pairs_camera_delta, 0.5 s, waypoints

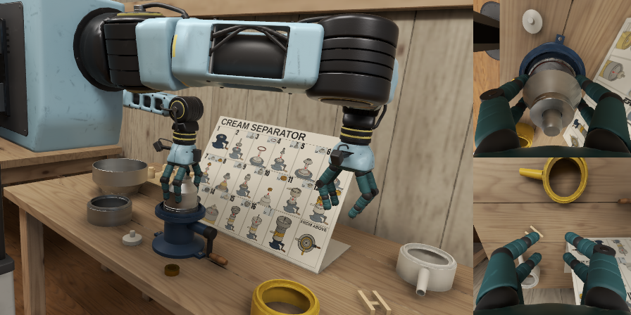R 222 99 741, -9 97 23, -78 -21 59, 37, tips 19 -26 132, 19 27 131, -19 26 131, -19 -25 131. L -147 92 954, -9 97 22, 40 -17 90, 65, tips 19 41 131, 19 -41 132, -19 -42 132, -19 42 132. Base. Camera 473, 9 -97 -22

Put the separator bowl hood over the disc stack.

R: position x=-15 y=+4 z=+4 rotation rx=+0.2 ry=-2.9 rz=-0.6 grip=-16 thumb thumb_x=+0 thumb_y=+8 thumb_z=-2 index index_x=+0 index_y=-11 index_z=-2 middle middle_x=+0 middle_y=-10 middle_z=-2 ring ring_x=+0 ring_y=+11 ring_z=-2 | L: position x=+1 y=-15 z=-3 rotation rx=+0.1 ry=-0.4 rz=-0.3 grip=+19 thumb thumb_x=+0 thumb_y=+11 thumb_z=+0 index index_x=+0 index_y=-10 index_z=+0 middle middle_x=+0 middle_y=-10 middle_z=+0 ring ring_x=+0 ring_y=+10 ring_z=+0 | base forward=+0 left=+0 turn_left=+0.0
